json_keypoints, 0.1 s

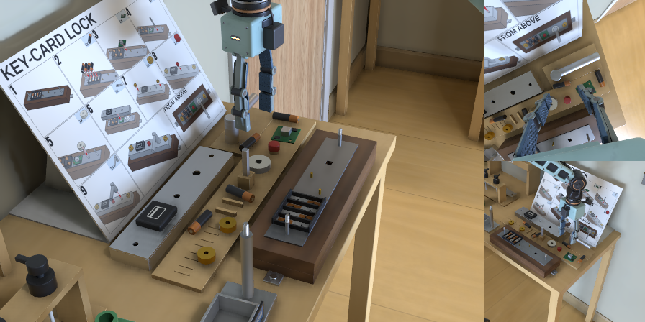R 494 -402 83, -1 0 -100, -36 -93 0, 64. Base. Camera 282 591 668, 19 -80 -56, -98 -21 -3
{"arm": {"points": [495.2, -401.9, 203.4, 509.2, -362.1, 83.4, 478.7, -440.9, 83.5]}, "base": [0.0, 0.0, 0.000]}

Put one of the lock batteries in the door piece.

{"arm": {"points": [504.3, -400.6, 185.0, 519.2, -361.1, 65.0, 488.8, -439.9, 65.0]}, "base": [0.0, 0.3, 0.000]}
